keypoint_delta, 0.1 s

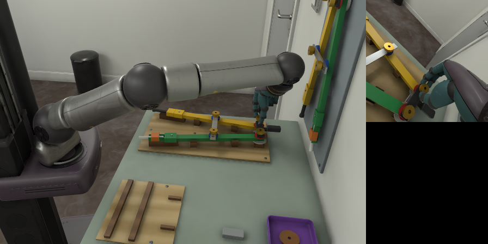R 235 518 833, 0 100 0, -4 0 100, 15, tips 15 30 124, 24 60 126, 6 61 125, -10 42 56, -22 42 51. Base. Camera 593, 0 54 84, 100 1 0

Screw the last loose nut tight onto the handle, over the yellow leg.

R500502499499499516500499487t502517494i498492497m500492497r500499500l501499501 B500500500
